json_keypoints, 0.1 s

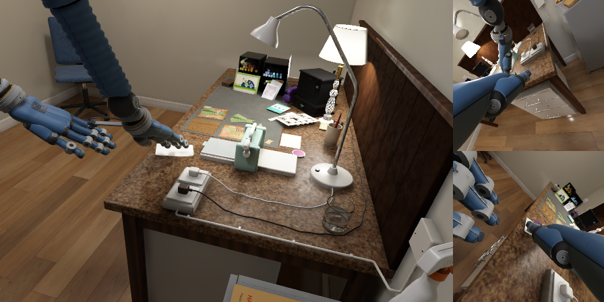R 708 -392 787, -10 -22 -97, 99 -2 -10, 45, tips 92 165 118, 47 229 154, 8 244 162, -31 231 155. L 617 -83 827, 18 6 -98, -40 92 -2, 45, tips 92 -165 118, 47 -229 155, 8 -245 162, -30 -231 155. Camera -139 -806 1428, 85 17 -51, 24 -97 8
{"right": {"points": [719.7, -365.8, 903.7, 674.9, -391.8, 790.6, 740.1, -392.9, 784.0], "thumb": [91.7, 165.4, 118.4], "index": [46.5, 229.2, 154.4], "middle": [8.0, 244.3, 162.2], "ring": [-30.7, 231.4, 155.3]}, "left": {"points": [595.6, -90.5, 944.8, 604.3, -53.1, 826.5, 630.6, -112.9, 827.6], "thumb": [91.6, -165.5, 118.4], "index": [46.8, -228.5, 154.8], "middle": [7.5, -244.9, 162.4], "ring": [-30.3, -231.3, 154.9]}}

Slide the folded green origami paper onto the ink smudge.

{"right": {"points": [721.8, -363.2, 876.0, 680.5, -389.5, 761.8, 745.4, -390.6, 757.1], "thumb": [91.7, 165.3, 118.5], "index": [46.4, 228.3, 154.3], "middle": [7.9, 244.3, 162.2], "ring": [-30.7, 231.5, 155.2]}, "left": {"points": [594.4, -90.1, 945.5, 603.1, -52.9, 827.2, 629.2, -112.3, 828.2], "thumb": [91.9, -165.2, 119.2], "index": [46.9, -228.7, 154.7], "middle": [7.6, -244.8, 162.4]}}
